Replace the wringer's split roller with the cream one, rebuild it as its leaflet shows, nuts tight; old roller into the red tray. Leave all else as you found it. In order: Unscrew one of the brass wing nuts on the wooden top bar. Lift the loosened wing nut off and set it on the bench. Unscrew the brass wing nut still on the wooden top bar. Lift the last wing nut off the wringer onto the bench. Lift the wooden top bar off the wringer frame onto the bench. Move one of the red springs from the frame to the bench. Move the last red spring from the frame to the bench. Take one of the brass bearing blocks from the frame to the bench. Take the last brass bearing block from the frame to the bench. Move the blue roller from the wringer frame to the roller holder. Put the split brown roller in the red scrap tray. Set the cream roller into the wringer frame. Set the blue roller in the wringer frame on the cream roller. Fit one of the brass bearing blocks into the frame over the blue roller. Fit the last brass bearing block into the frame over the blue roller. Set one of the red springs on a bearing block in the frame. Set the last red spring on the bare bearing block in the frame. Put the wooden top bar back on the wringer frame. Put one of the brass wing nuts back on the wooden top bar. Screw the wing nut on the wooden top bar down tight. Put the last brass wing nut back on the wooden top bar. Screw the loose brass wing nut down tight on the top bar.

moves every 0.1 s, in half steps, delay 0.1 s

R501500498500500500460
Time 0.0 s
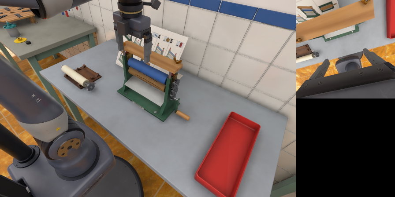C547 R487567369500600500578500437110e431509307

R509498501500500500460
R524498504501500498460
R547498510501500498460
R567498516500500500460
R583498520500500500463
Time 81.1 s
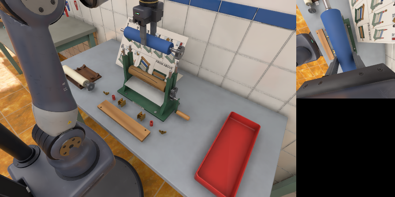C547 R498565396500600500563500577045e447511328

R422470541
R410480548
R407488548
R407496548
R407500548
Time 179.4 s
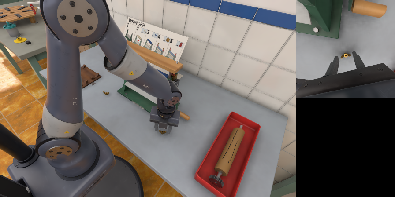C547 R517644341500600500597500477045e470517323

R500510500
hold
hold
R500500500500500500460
R500500500500500500460
R498500499500500500460
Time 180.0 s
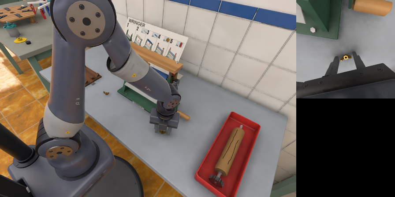C547 R517646341500600500597500477036e472518324

R498498499500500500465
R500496500
R500480500
R500460500500502500500
R500440500
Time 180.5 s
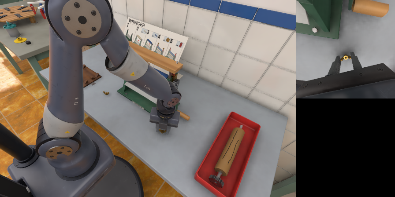C547 R517642341500600500597500477034e468516323

R500424500500504500500
R501410503
R503400507500504500500
R502398511499504502500
R503396514499504502500
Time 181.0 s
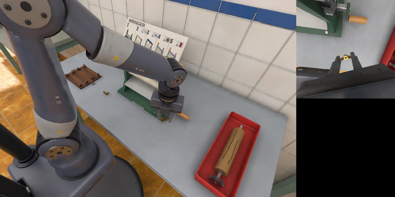C547 R517617342500600500596500474034e452511317

R507398519500504500500
R509398523500506500500
R510402531
R512406537502504501500
R514410548502506501500
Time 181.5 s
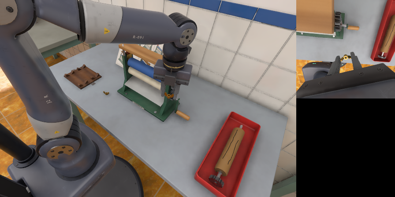C547 R520589350500600500595500470034e445510315

R519416558
R522430571500504500500
R524444579500504500500
R527460586500504500500
R526476583502504501500
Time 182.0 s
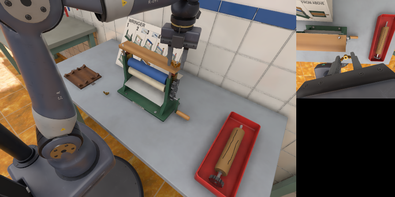C547 R525571369500600499594500466034e454512323

R519492561502504501500
R510502538
R505502518
hold
hold
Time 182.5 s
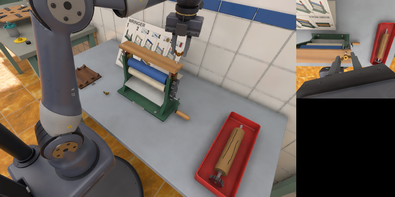C547 R528570379500600500593500464034e460515329

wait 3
R499500497
hold
hold
R498514499
R497530498
R499528497
R499518497
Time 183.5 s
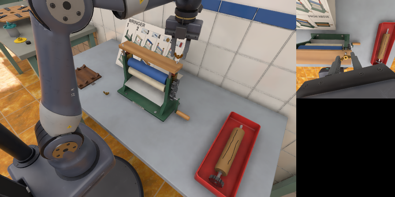C547 R528575378500600500593500464034e460514329

R498514499
R498512499500506500500
R500508500500534500500
R500508500500566500500
R501508498500582500500
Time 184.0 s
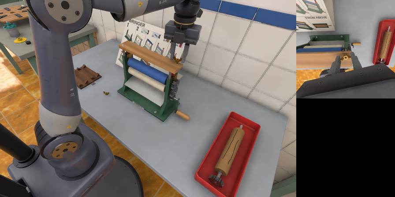C547 R528577379501600500585500448034e460514329

R499504497501584503500
R498502496501582503500
R498502496502584501500
R498502496502584501500
R498500496502578501500
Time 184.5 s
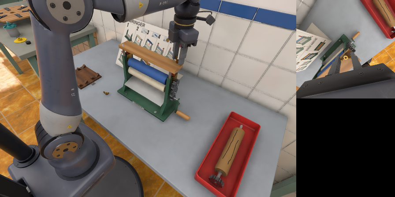C547 R528578379501600500524500403034e460514329

R498496496502550501500
R497494498
R497492498
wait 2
R498498499500500500500
hold
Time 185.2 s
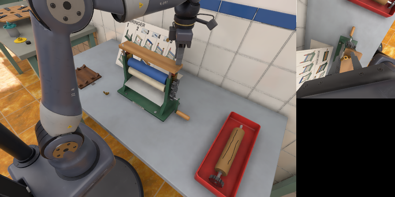C547 R528578378500600500495500400034e460515329

hold
hold
R498498499500500500511
hold
hold
hold
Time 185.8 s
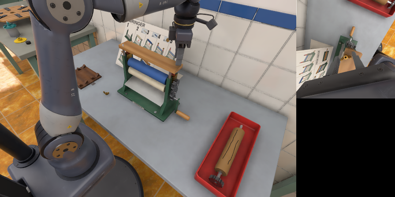C547 R528577378500600500495500400045e460515329

R504500498
R514500497502500501500
R522500500
R514500507
R498500513500496500500
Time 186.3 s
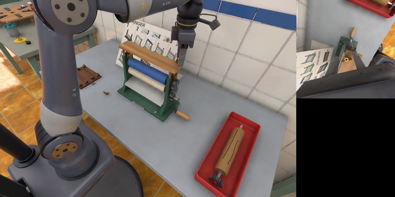C547 R531578379500600500495500400045e463516330

R476500510500488500500
R461500505500480500500
R454500508500476500500
R459498514500476500500
R472498524500476500500
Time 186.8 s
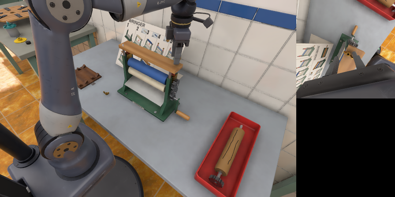C547 R524578382500600500510500401045e457514329

R486500532500476500500
R503500531500474500500
R518500524500474500500
R528500516500476500500
R532500507500476500500
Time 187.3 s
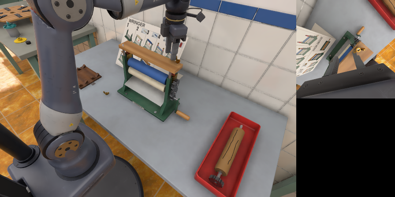C547 R523578389500600500533500406045e461516334

R532500495500476500500
R525500481500476500500
R517498468501476498500
R504498462501476498500
R485500461500476500500
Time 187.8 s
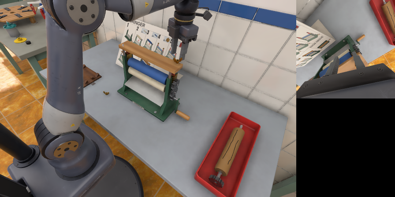C547 R530578385500600500554500416044e463516332

R470500466500476500500
R463498468500476500500
R462498477500476500500
R462498496500476500500
R466500511499476502500
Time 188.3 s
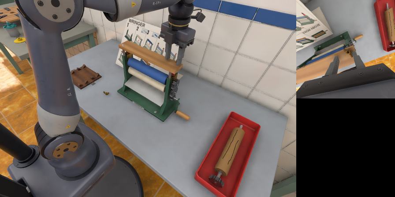C547 R522578378500600501572500430045e454512326

R476500522499476502500
R487500530500476500500
R503500531500476500500
R515498527500476500500
R523498523500476500500
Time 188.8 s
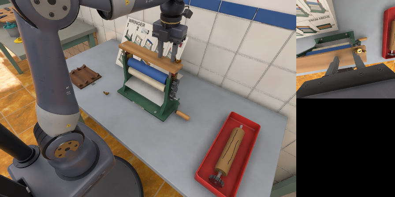C547 R519578384500600500586500448045e456514329

R528500512500476500500
R532500492500476500500
R529500478501476498500
R518500466501476498500
R505500457500476500500
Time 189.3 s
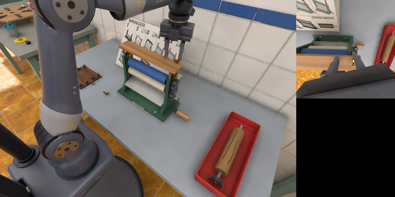C547 R525578384500600500595500469044e460515330

R496498452500476500500
R490498454500476500500
R477498466500476500500
R467500480498476499500
R464500493498476499500
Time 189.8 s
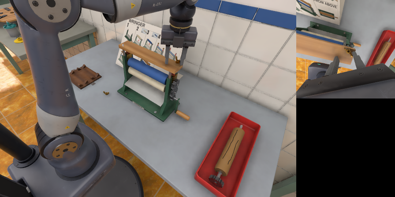C547 R523578374500600500600500492045e453512324

R467500507500476500500
R478498522500478500500
R492498530500478500500
R499500533499476502500
R506500531500474500500
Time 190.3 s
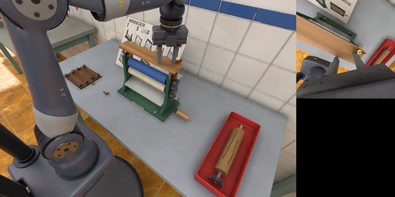C547 R517578378500600500599500514045e452512325

R520500521500476500500
R532500507502476501500
R538500494502476501500
R535500480501476498500
R528500466501476498500
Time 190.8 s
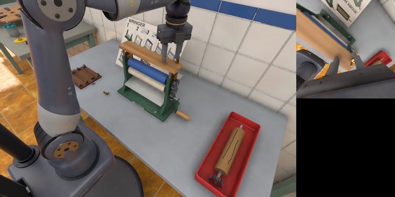C547 R523578381499600500593500537044e458514328

R519500457500476500500
R511498455500476500500
R499498458498476499500
R482498466498476499500
R472500477500476500500
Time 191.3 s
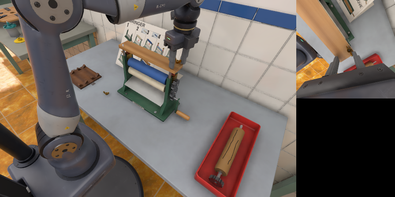C547 R526578371500600500582500558045e455512324

R469500496500476500500
R471498512500476500500
R472498520500476500500
R479500524500476500500
R494500530500476500500
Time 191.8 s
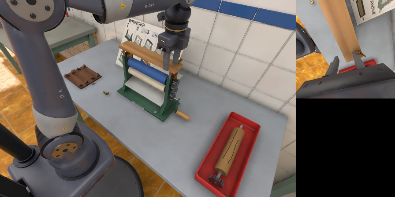C547 R519578372500600500566500575045e451511322

R512500529500476500500
R527500525500476500500
R534500513500476500500
R539500495500476500500
R541500482500476500500
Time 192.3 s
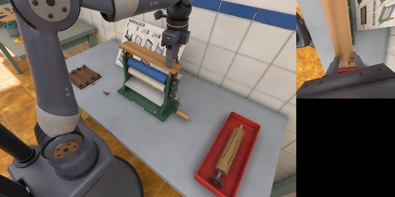C547 R524578377500600500548500588044e457513327

R541500475500476500500
R531500480500480500500
R510498499
R493498517
R482500524
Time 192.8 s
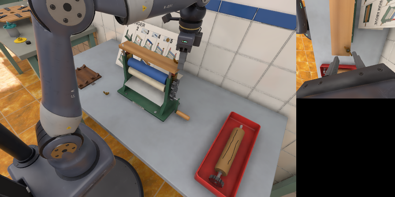C547 R531578375500600500533500594045e461515328

R479500520
hold
R496498502
hold
hold
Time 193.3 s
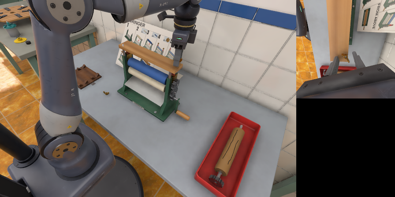C547 R528578379500600500533500594045e460515329

R499500497500500500460
R499500497500500500460
R501498498500500500460
R500498500500500500465
hold
hold
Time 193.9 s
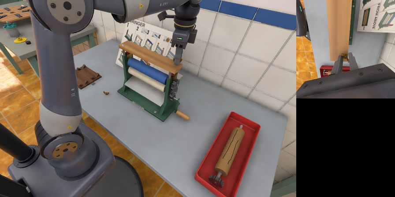C547 R528578378500600500533500594013e460515329

hold
hold
R498500499500512500500
R498500499501542498500
R498500499501568498500
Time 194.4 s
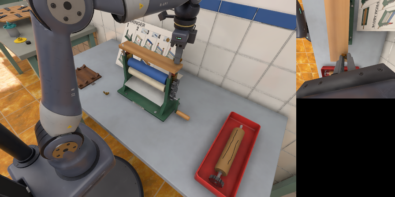C547 R528578378500600500546500589012e460515329

R498500499500576500500
R498500499502576501500
R498500499502578501500
R498500499500572500500
R498500499500556500500
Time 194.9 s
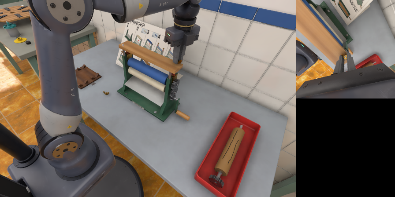C547 R528578378500600500593500537012e460515329

R498500499500544500500
R498500499500538500500
R498500499500536500500
R498500499500538500500
R498500499501538498500
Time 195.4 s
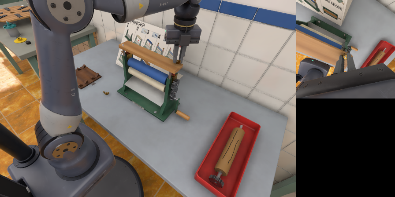C547 R528578378500600500600500501012e460515329

R498500499503538499500
R498500499502534501500
R498500499500526500500
R498500499500518500500
R498500499500516500500
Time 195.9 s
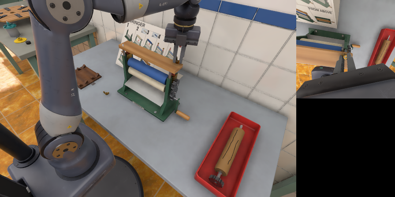C547 R528578378500600500597500476012e460514329

R498500499500516500500
R498500499500514500500
R498500499500514500500
R498500499500516500500
R498498499500498500500
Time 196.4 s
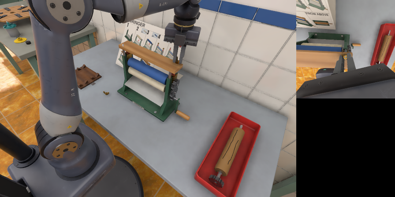C547 R528578378500600500594500465012e460515329

hold
hold
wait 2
R498498499500498500532
hold
hold
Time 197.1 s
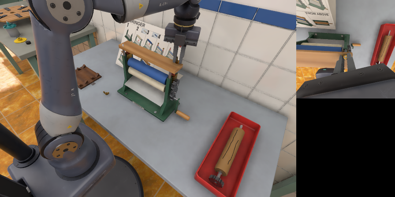C547 R528578378500600500595500468017e460515329

hold
R501500498
hold
R500496500
R498480499
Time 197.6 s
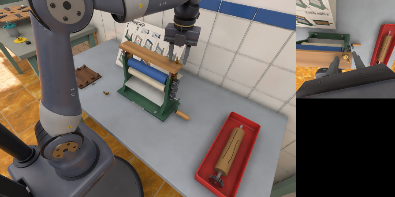C547 R528578378500600500595500468044e460515329

R498462499
R496450499
R487452501
R464472507
R438492514502498501500
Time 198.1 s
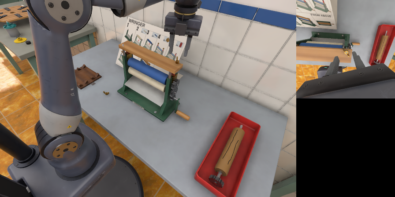C547 R526568379500600500595500469044e457514328

R416504521
R404506525500498500500
R401510525500498500500
R400514524500496500500
R402518524
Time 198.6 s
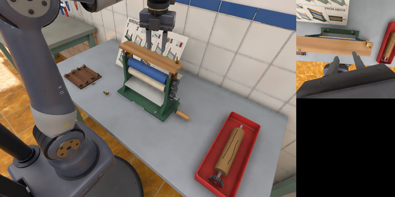C547 R502570385501600500596499470044e444510322

R402522524502498501500
R404530525502498501500
R405536523501496503500
R410542524
R413548521502498501500
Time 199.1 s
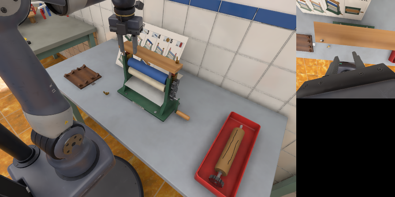C547 R475578392500600500596500473044e437509317

R419558520502498501500
R424564519502498501500
R432572519499496502500
R438580516
R448588513502498501500
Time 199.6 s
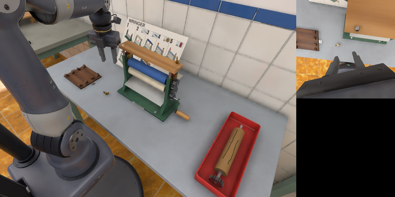C547 R454596397501600499597499476044e436509321

R457592510502496501500
R468596508
R476598508502498501500
R483590503502498501500
R490582501
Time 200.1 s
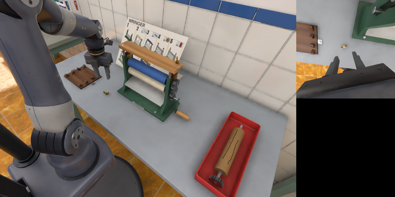C547 R444622400500600500598500478044e437512335

R496564499502498501500
R498546499
R500522500
R501506498
hold
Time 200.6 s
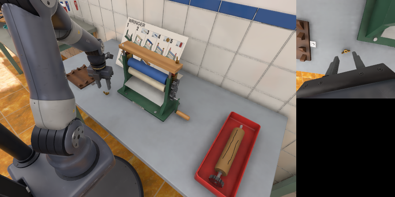C547 R443635400500600500598500479044e437515342

R501498498
hold
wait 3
R503514502
R503530502
R502540501
